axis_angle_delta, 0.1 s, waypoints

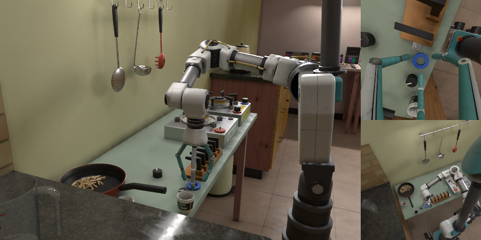R 398 58 805, 0 0 -100, -95 31 0, 64, tips 0 -37 199, 34 20 199, -34 19 200. Camera 142 1017 1357, 29 -90 -31, -95 -31 1

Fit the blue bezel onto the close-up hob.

position: 0.1 0.0 -1.4; rotation: 0.27 -0.13 0.95 0.6; gripper: 5.7; thumb: 0.0 0.3 -0.1; index: -0.4 -0.2 -0.1; middle: 0.4 -0.3 -0.1
